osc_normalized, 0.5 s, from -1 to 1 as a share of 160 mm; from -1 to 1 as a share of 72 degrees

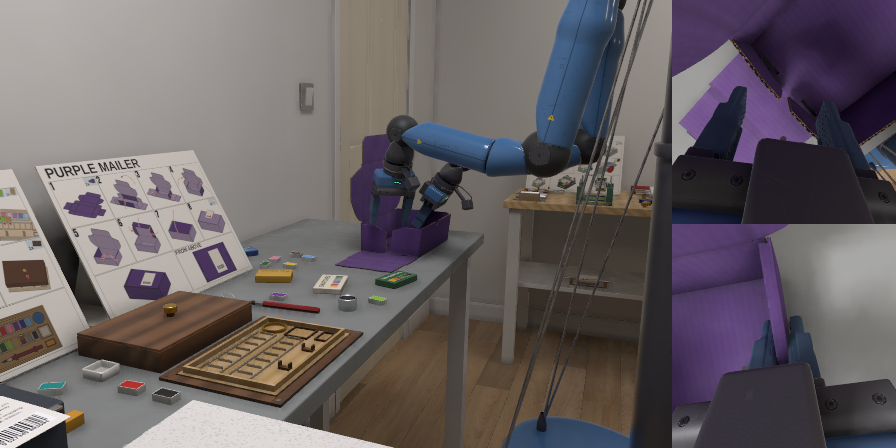R 507 -111 41, 53 -6 -84, -5 -100 4, 13. L 511 127 91, 21 -19 -96, -82 -57 -6, 68. Base. Camera 20 1516 361, 41 -89 -19, -91 -41 0

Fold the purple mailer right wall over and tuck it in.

[0.000, 0.000, 0.000, 0.000, 0.000, 0.000, 0.84, 0.034, 0.038, 0.003, 0.075, 0.074, -0.492, -0.44, 0.000, 0.000, 0.000]
